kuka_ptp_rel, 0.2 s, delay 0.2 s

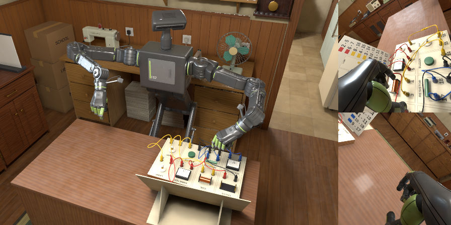R joints 113 64 -110 129 68 -60 56, 433 -201 970, 0 0 -100, 96 29 0, 31, tips 16 15 108, 16 79 109, 6 44 74, -10 41 66, -21 39 60. L joints 73 76 -67 77 121 -79 -61, 461 427 959, -2 -7 -100, -48 88 -5, 36, tips 15 -12 125, 15 -82 126, 7 -44 75, -10 -40 66, -21 -39 59. Torso joints 382. Base. Camera 1437 487 1827, -78 -25 -58, -32 95 1

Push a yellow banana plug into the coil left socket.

R: GRIP(31.7)
L: PTP_REL {A1 0.68, A2 1.71, A3 0.94, A4 1.04, A5 0.62, A6 -1.71, A7 0.63}
L: GRIP(39.7)
